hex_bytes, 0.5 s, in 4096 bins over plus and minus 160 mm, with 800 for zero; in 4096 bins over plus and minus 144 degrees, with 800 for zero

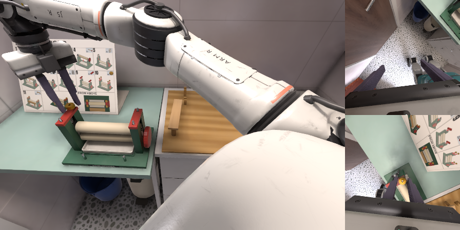R -316 293 374, 0 100 0, 64 0 77, 34. L -388 158 -116, 0 100 0, 67 0 74, 128. Base. Head -48 42. Camera 1334, 0 67 74, 100 0 0

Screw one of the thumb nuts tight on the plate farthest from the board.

7F48018008037FF479BC7800800800800800800000800800800800800
